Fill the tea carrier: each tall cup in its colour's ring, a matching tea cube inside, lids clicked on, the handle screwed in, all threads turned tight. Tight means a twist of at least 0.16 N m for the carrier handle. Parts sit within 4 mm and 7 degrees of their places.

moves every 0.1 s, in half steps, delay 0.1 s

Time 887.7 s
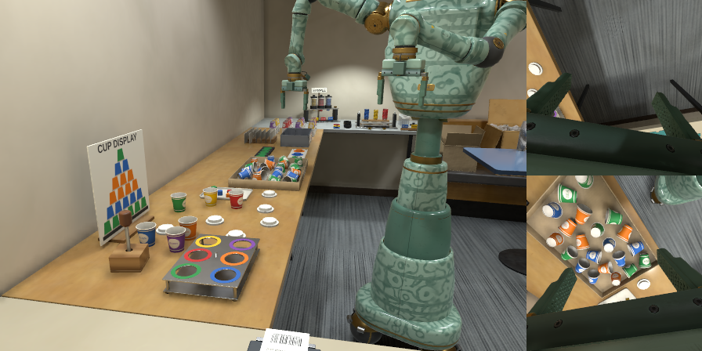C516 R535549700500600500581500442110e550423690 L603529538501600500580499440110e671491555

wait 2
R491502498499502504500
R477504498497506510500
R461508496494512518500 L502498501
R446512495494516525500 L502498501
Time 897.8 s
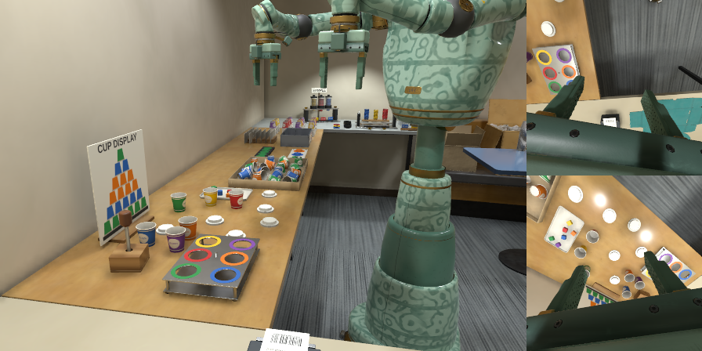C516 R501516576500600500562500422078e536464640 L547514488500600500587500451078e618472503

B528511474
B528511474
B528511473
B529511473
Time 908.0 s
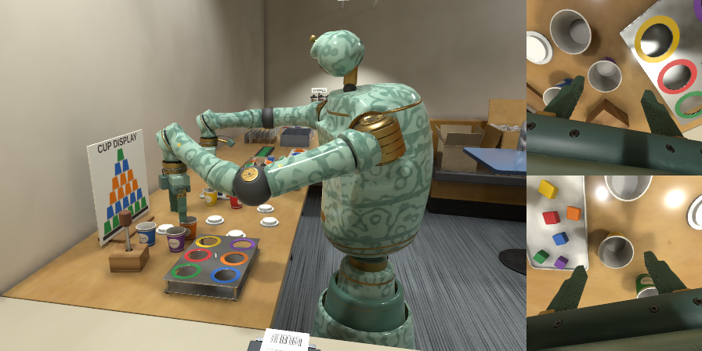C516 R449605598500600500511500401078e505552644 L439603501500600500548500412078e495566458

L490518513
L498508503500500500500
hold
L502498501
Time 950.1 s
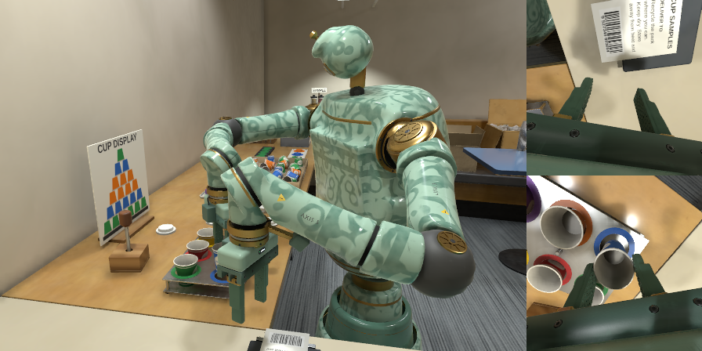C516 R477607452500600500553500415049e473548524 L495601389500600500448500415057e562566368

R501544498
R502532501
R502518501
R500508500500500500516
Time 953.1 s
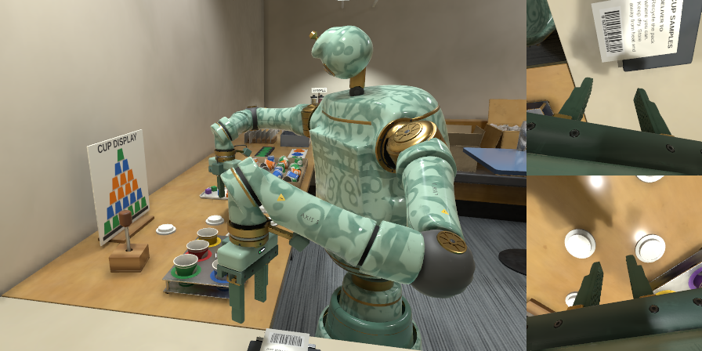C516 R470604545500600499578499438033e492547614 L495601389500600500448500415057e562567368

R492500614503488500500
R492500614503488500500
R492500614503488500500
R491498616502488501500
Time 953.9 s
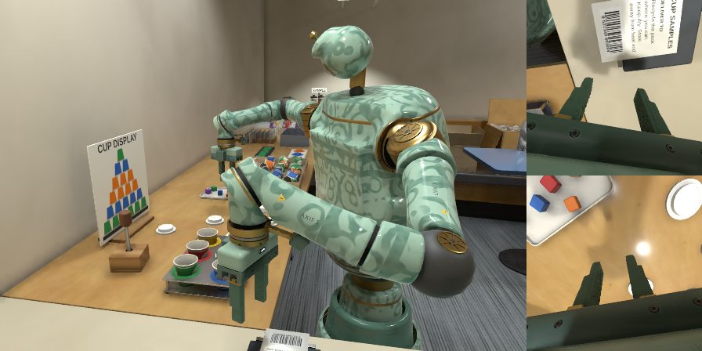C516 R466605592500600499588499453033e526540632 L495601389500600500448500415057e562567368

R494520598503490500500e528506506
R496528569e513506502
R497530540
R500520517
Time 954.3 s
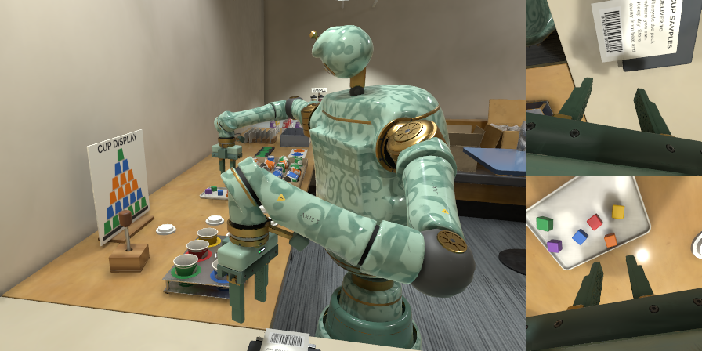C516 R464608612500600500591499460033e532540633 L495600389500600500448500415057e562566368

R499508504
hold
hold
hold
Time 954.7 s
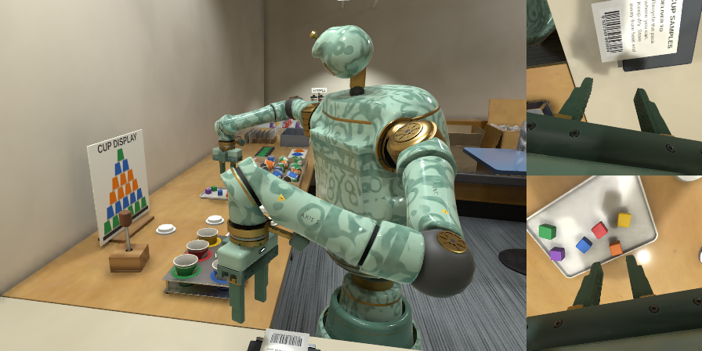C516 R464611614500600500591500459033e532540633 L495601389500600500448500415057e562566368

hold
hold
R501498498
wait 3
R501514498500498500500
R501530498500494500500
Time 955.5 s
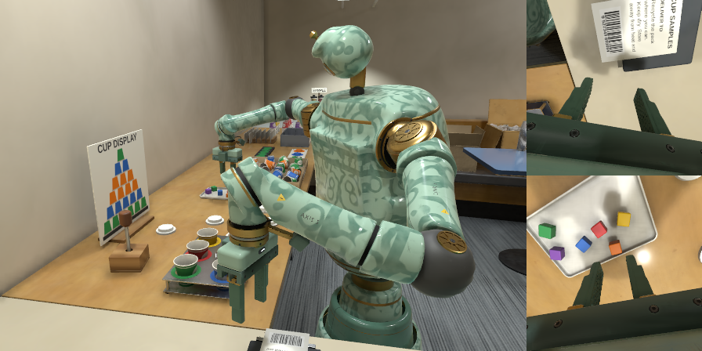C516 R464611614500600500591500460033e532540633 L495601389500600500448500415057e562566368

R501548498500492500500
R503558500500490500500
R503552500
R503538500
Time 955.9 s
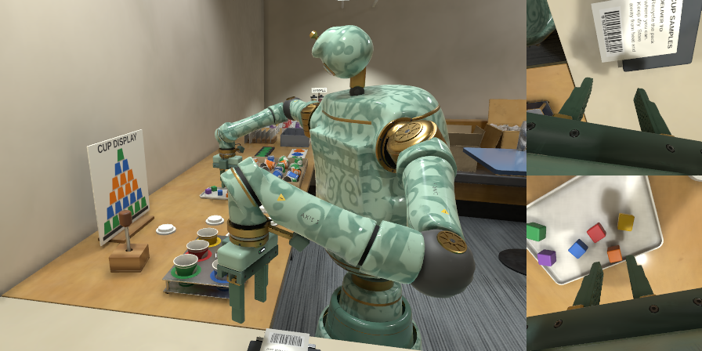C516 R465620613501600500593500464033e530541633 L495601389500600500448500415057e562566368

R501522498499498502500
hold
R500502500
hold
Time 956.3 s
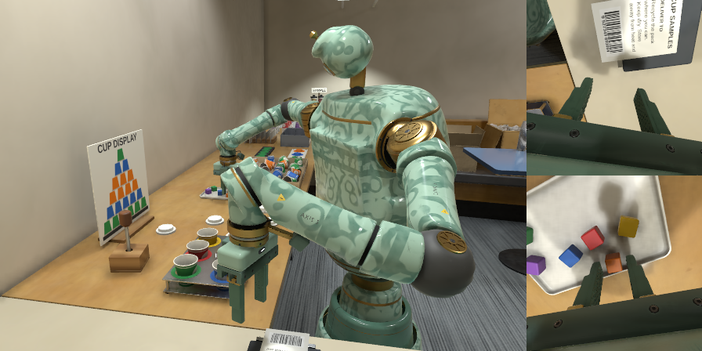C516 R465626613500600500594500466033e528542632 L495601389500600500448500415057e562566368

R502500501500502500484
hold
R500498500500500500500
R500498500
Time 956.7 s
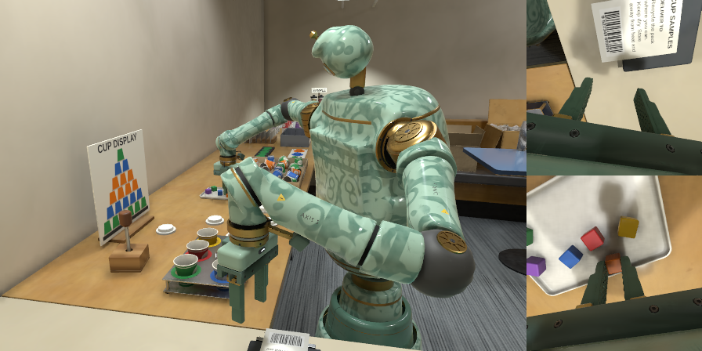C516 R465626613500600500594500465019e528542632 L495601389500600500448500415057e562566368

hold
R502500501500500500496
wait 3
R501480498
R501458496
R501430488
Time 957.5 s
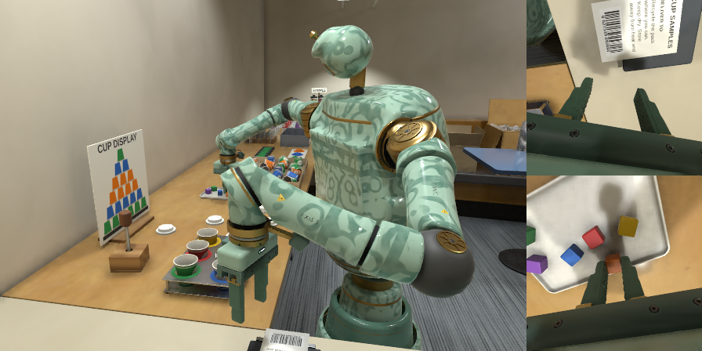C516 R465624613500600500594500466019e529541633 L495601389500600500448500415057e562566368

R504412475
R506414452
R508426429e491502498
R511450408500496500500e478508496
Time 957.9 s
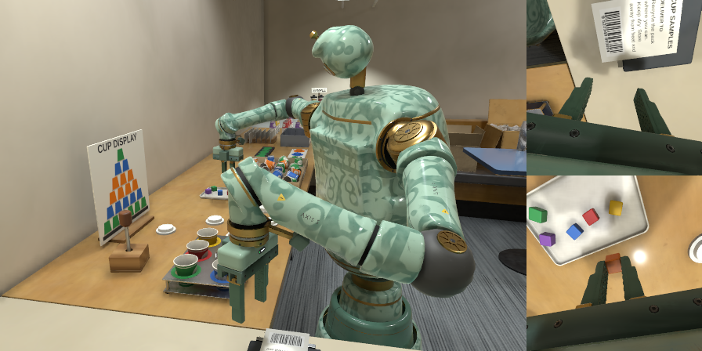C516 R466607606500600500594500466019e532539633 L495601389500600500448500415057e562566368

R513470397500494500500
R514488388498494499500
R513496387498496499500
R513500387498496499500
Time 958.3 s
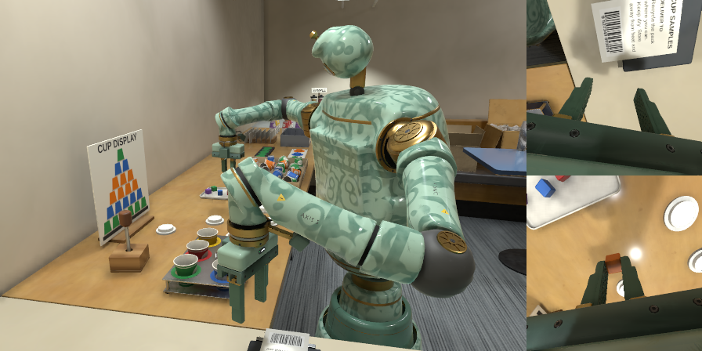C516 R468602585500600500595500469019e525541632 L495601389500600500448500415057e562566368

R513500390498496499500
R514498388498496499500
R514500388498496499500
R514500388497496500500
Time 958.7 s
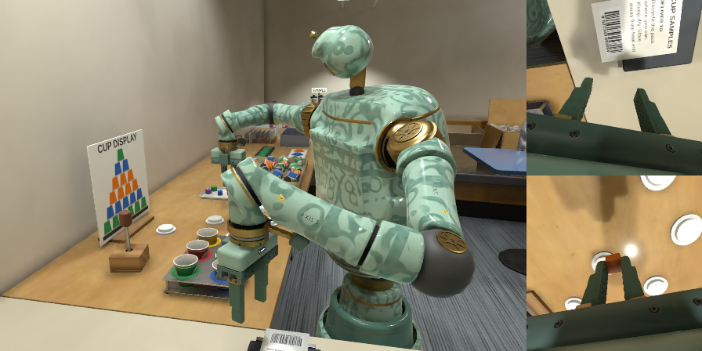C516 R471601562500600501596500472019e509544625 L495601389500600500448500415057e562566368

R514498388e410510433
R513498390499496502500
R513498390500496500500
R515500391498496499500
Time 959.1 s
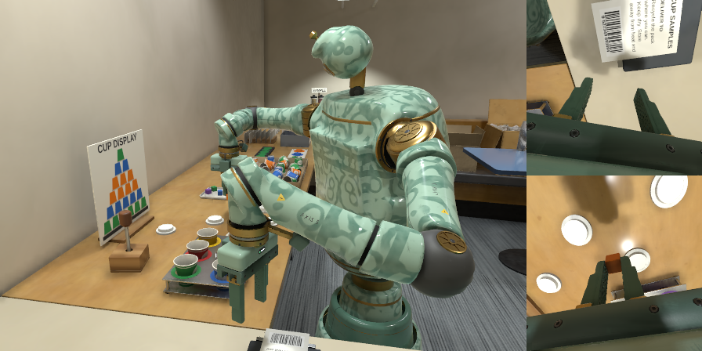C516 R473601538500600501597501474019e489547611 L495601389500600500448500415057e562566368

R514498388498496499500
R514498388497496500500
R514498388497496500500
R513498390
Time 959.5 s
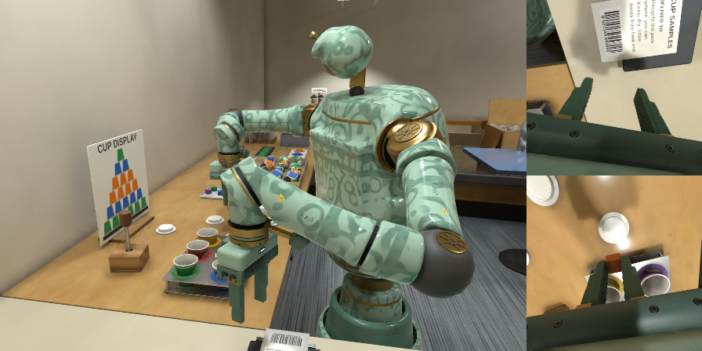C516 R476601515500600500597500477019e474548590 L495601389500600500448500415057e562566368

R513500390498496499500
R513500390
R513500390499496502500e487506388
R512502394499496502500e497510395
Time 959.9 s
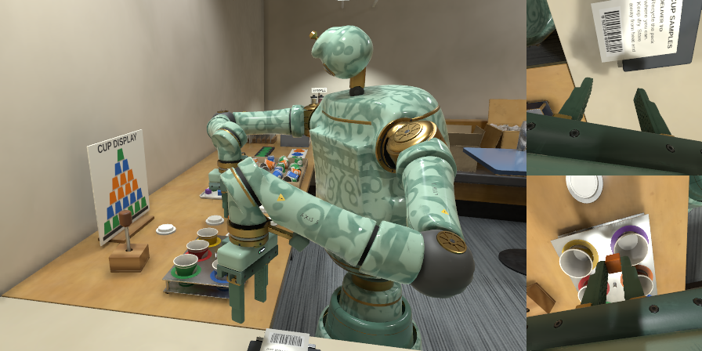C516 R479602492501600501598500479019e467547566 L495601389500600500448500415057e562566368

R512506401497496500500e503512402
R509512424
R506516449
R502512477
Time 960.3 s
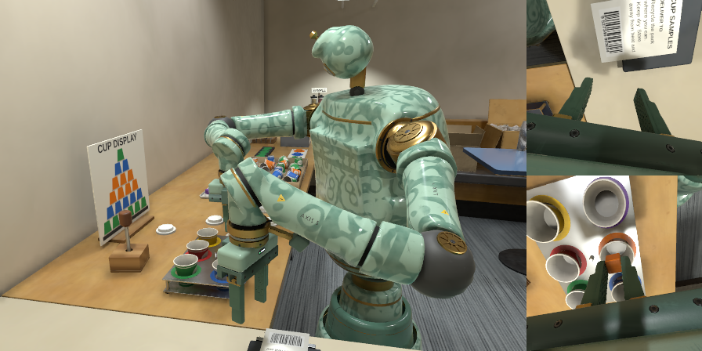C516 R481603474500600501598500482019e467549545 L495601389500600500448500415057e562567368

R499504494
hold
hold
hold
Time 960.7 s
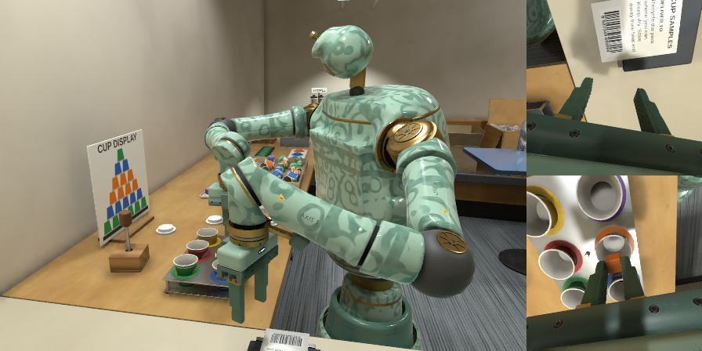C516 R481605472500600500598500482019e468550543 L495601389500600500448500415057e562566368

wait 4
R502512501
R502526501
R502544501
R502554501
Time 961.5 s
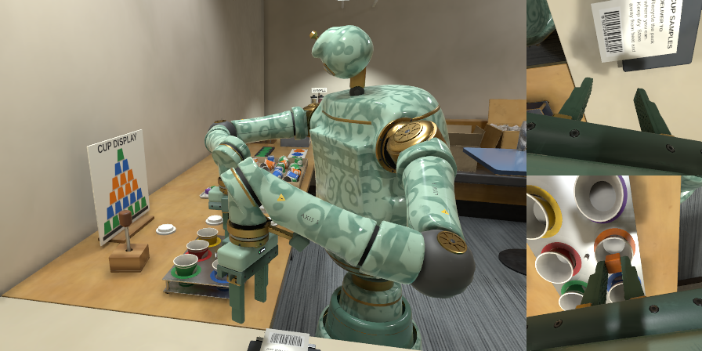C516 R481608472500600500598500482019e468552543 L495601389500600500448500415057e562566368

R500548500
R500536500
R502520501
R502508501500500500510
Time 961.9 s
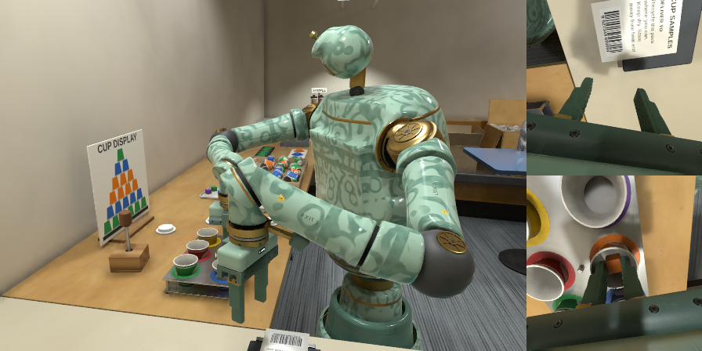C516 R481618472500600500598500482019e469559543 L495601389500600500448500415057e562566368

R502502501500500500503
hold
hold
R500498500
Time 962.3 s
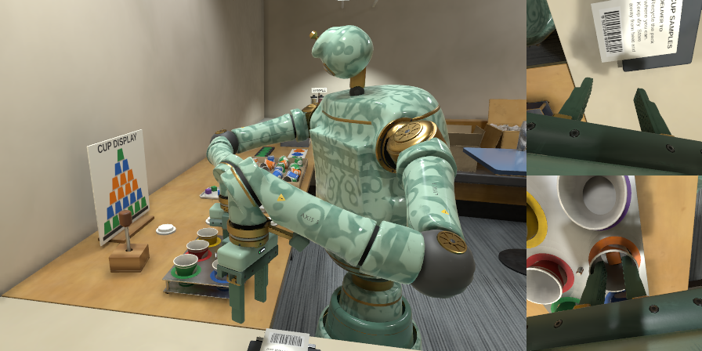C516 R481618472500600500598500482022e469560543 L495601389500600500448500415057e562566368

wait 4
R502480501
R499458504
R492440527e491464526
R486436552500496500500
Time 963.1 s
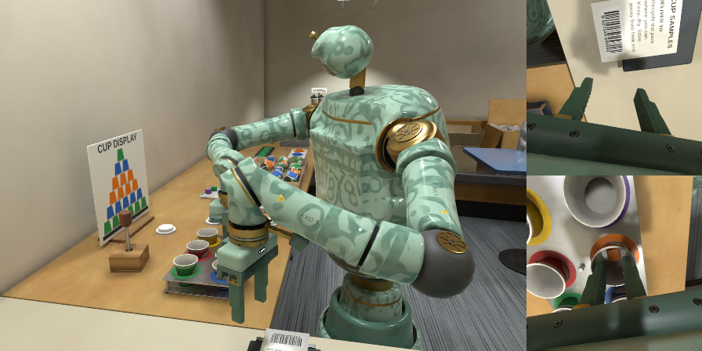C516 R481614472500600500598500482022e469557544 L495601389500600500448500415057e562566368

R478452579500486500500
R473476595500476500511
R472492607502472501500
R473500612503474500500
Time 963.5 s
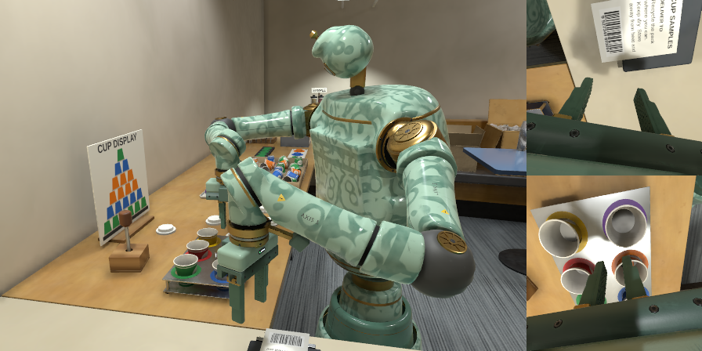C516 R477605487500600499600500490022e467551559 L495601389500600500448500415057e562566369

R473502615503476500500e525514614
R475500616501478498500
R479502617500478500500
R483500615502478501500
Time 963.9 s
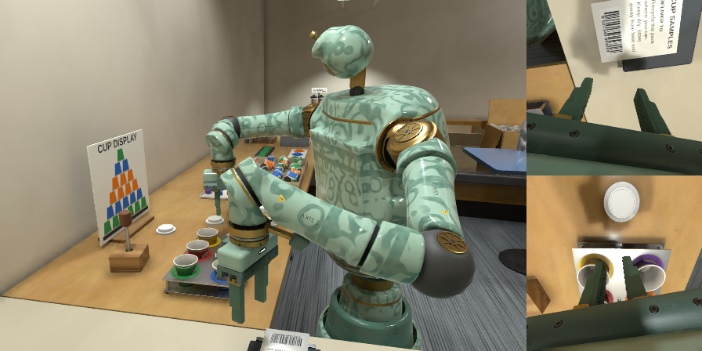C516 R471604510500600499600500508033e472553583 L495601389500600500448500415057e562567368

R484500618502476501500
R487500618503476500500
R491502618503478500500
R493500615503478500500
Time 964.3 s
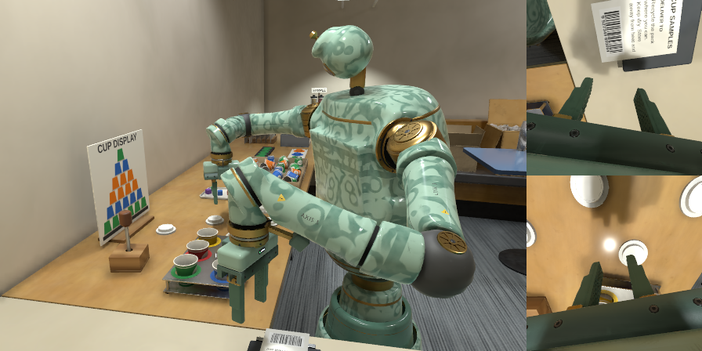C516 R468604534500600499597500525033e484553605 L495601389500600500448500415057e562566368

R497500618502478501500
R498500619502476501500
R502500617502476501500
R504500618503476500500
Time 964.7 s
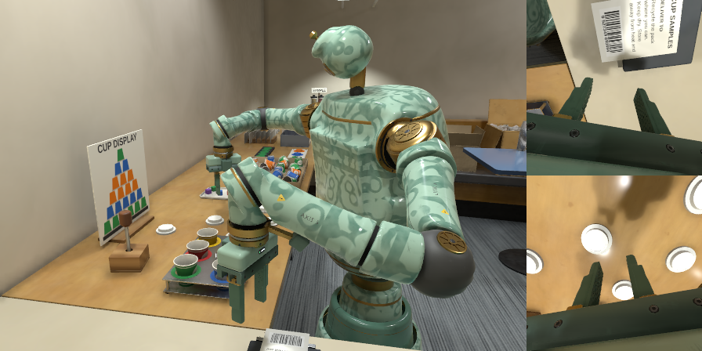C516 R467605558500600499592500540033e502548622 L495601389500600500448500415057e562567368

R508498616501478498500
R509498614500478500500
R513500615502478501500
R515500614502476501500
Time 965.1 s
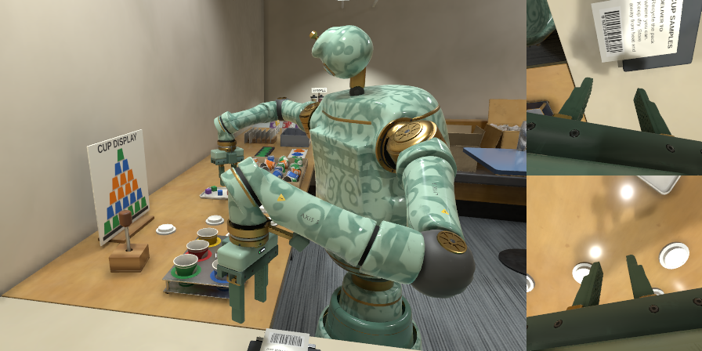C516 R468605582500600499584500554033e521540631 L495601389500600500448500415057e562566368

R518500616501476498500e572478511
R519500614501476498500e562486507
R519508604502476501500e556490505
R519518594502478501500e539494502
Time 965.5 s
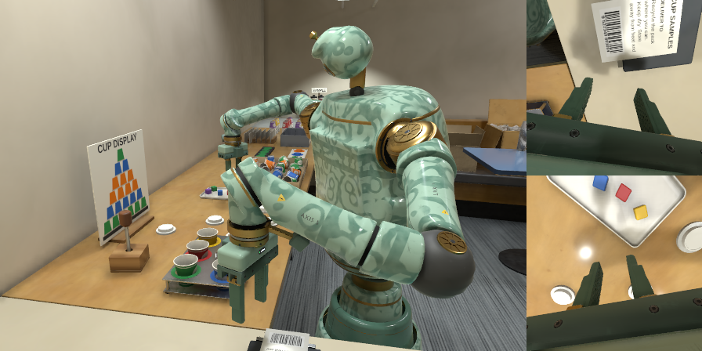C516 R472605606501600499574500567033e537535633 L495601389500600500448500415057e562567368

R514528565e522502501
R507532538
R502522514502498501500
R502508504
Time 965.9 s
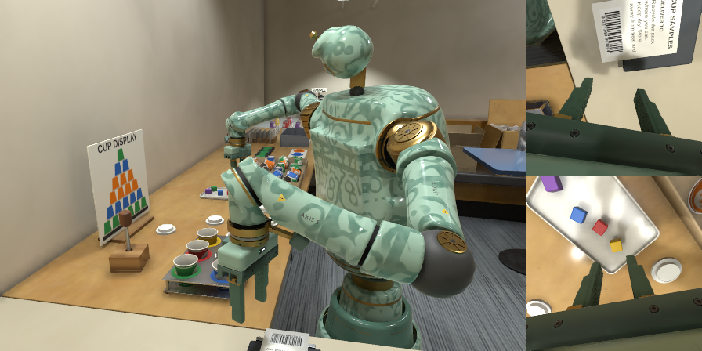C516 R474610621500600499567500574033e542534634 L495601389500600500448500415057e562567368

hold
hold
hold
R500512500
R501528498
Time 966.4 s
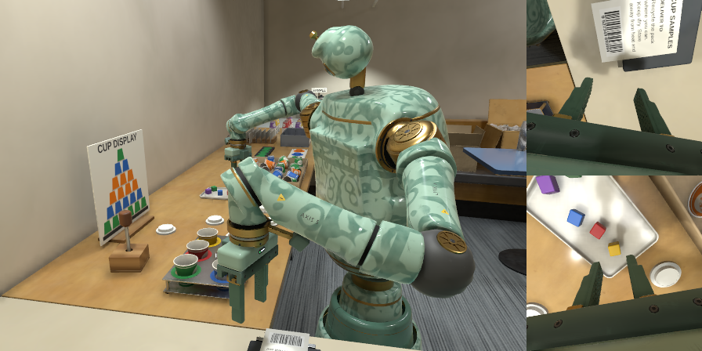C516 R474611621500600500567500575033e542534634 L495601389500600500448500415057e562566368

R501548498500502500500
R500558500
R500554500500502500500
R501538498
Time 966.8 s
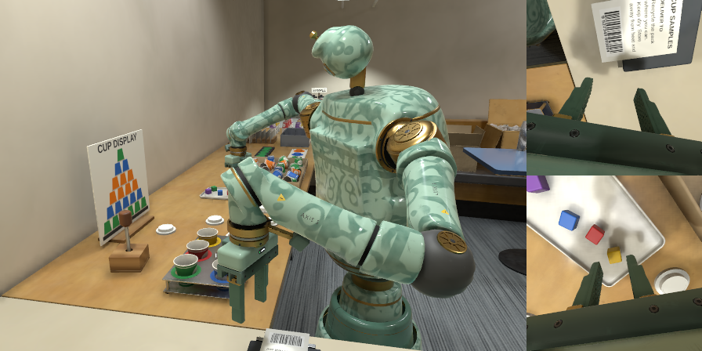C516 R474620621500600500567500574033e539536634 L495601389500600500448500415057e562566368

R501520498
R500508500500500500500
hold
hold
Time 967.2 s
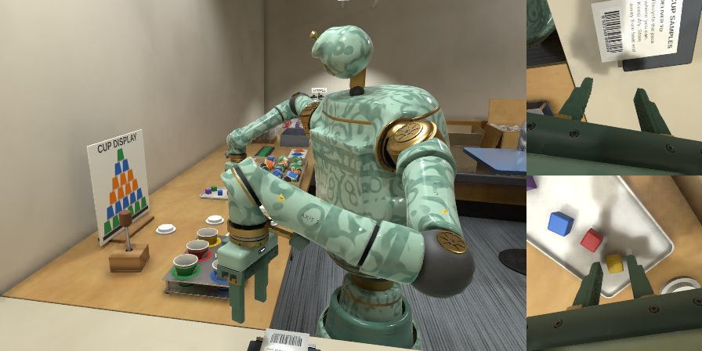C516 R474626621500600500568500574033e537537634 L495601389500600500448500415057e562566368

R503500500500500500483
hold
hold
hold
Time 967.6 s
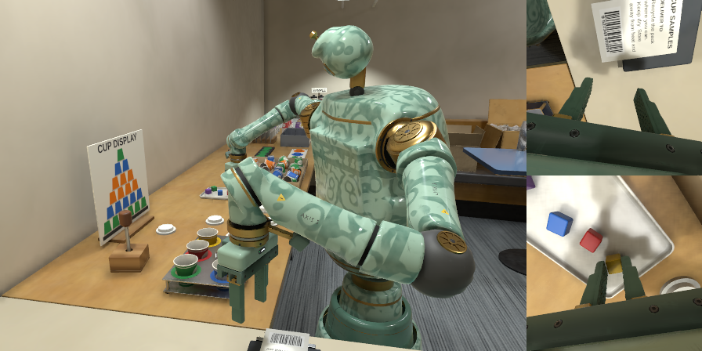C516 R475626621500600500568500574019e537537634 L495601389500600500448500415057e562566368

hold
R500498500500500500496
hold
R500500500
hold
R500496500
R500480500
R501458498
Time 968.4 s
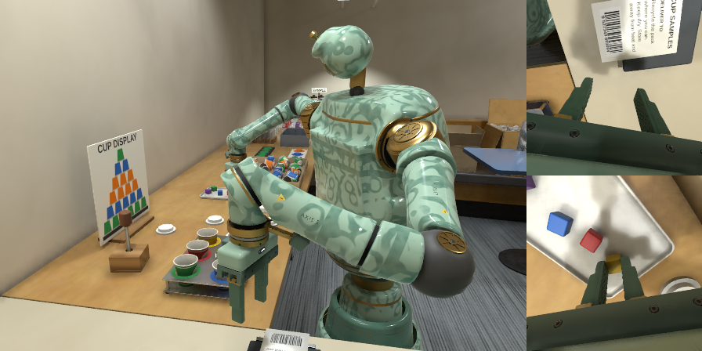C516 R474626621500600500568500574019e537537634 L495601389500600500448500415057e562566368

R501432488e524492501
R498412476
R494412451500502500500
R492428431498504499500
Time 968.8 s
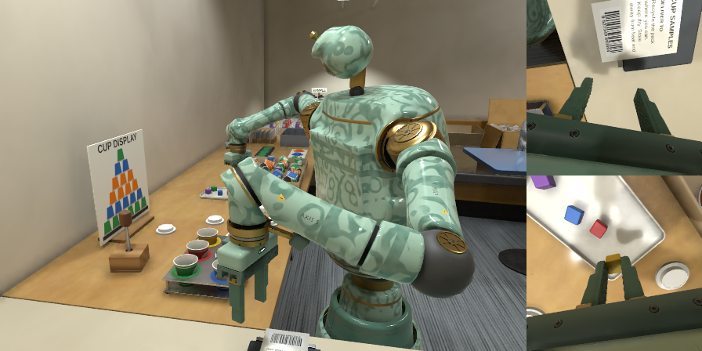C516 R474613619500600500568500574019e541535634 L495601389500600500448500415057e562567368

R492452421498516499500
R491474418498530499500
R490490410500534500500
R488496393500530500500
